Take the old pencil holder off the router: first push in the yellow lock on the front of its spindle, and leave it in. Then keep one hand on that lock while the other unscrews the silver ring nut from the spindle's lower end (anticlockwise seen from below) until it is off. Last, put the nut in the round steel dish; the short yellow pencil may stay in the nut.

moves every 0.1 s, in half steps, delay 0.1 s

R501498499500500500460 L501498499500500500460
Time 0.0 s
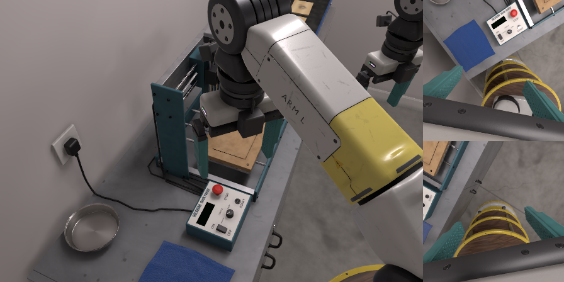C548 R594636399500600500593500538110e647584330 L512617343500600500593500538110e558582276

R496500502501498501460 L503504505504502501460
R486504509503492505460 L505510518514504502460
R475508518506488508500 L509518532523506502460
R469510526508484510500 L510526546529508504475
R463510529509482511460 L511530556534510504500
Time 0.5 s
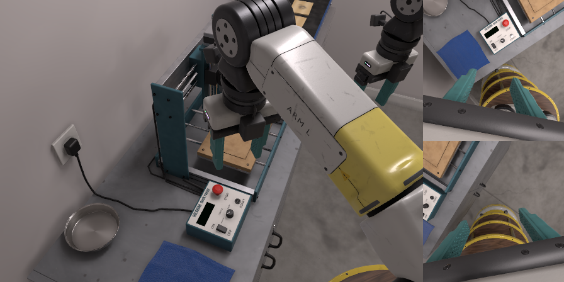C548 R590637403496600503590503544079e646584331 L513620349499599512594497534056e560582273

R462512530511482512460 L514528559537508504500
R463512529511482512460 L516530560537504504500
R463510529508482512470 L517532561538502502500
R462510530508482512500 L518532564538502502500
R462510530511482512500 L519532566537500504500
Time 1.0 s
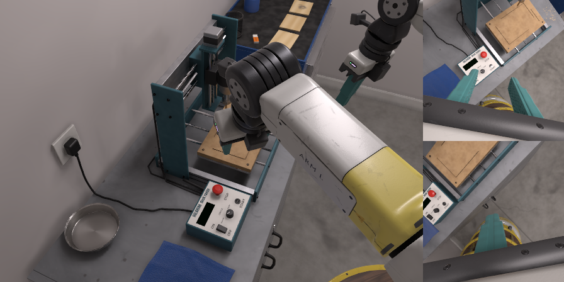C548 R579640412484598509580507560000e644585335 L517629366498590545596489527056e565582264

R463510529511482512500 L521534567537498504500
R462510528509480514500 L522536568537496504500
R462510528509480514500 L524540575537492504500
R463510529509482511500 L527544581537490507500
R463510529509482511500 L527546581534488509500
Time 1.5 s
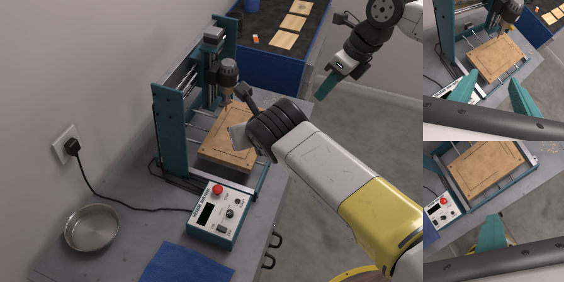C548 R567644421470594514565510575000e640588341 L523641389491567574595483526056e566583259

R462510528511482512500 L527548581532486510500
R467506524509486511500 L524542570525486509500
R477504517506488508500 L518532551516490509500
R482504511505490507500 L515524543512492508500
R482504511505492507500 L515522540512492508500
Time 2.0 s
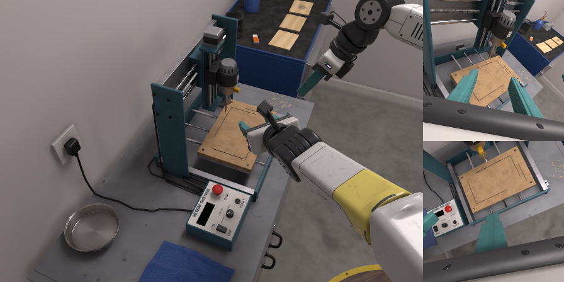C548 R559646427460591515554509584000e638590346 L528652406478550584593485533056e564582271

R478506515505490507500 L513526549513488509500
R470508521508486510500 L511538566514482515500
R465508527509482511500 L507546576514476518500
R462508528508482512500 L504546573512472519500
R463510526508482512500 L499538567511472521500
